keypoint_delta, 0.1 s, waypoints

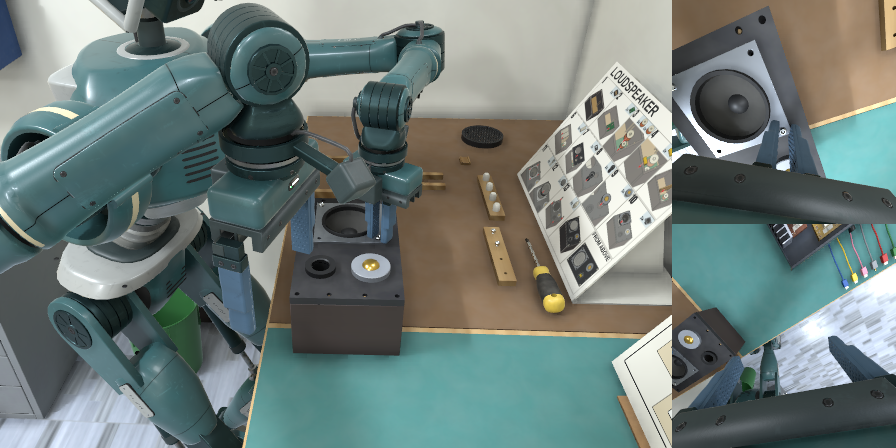R -56 347 415, 0 100 0, -38 0 -93, 110. L 69 526 738, 1 100 -1, 81 -1 -58, 14. Base. Camera 656, 0 57 82, 100 0 0

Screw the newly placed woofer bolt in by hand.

R500500501500500499500499499 L501500500499499500499499499 B500500500
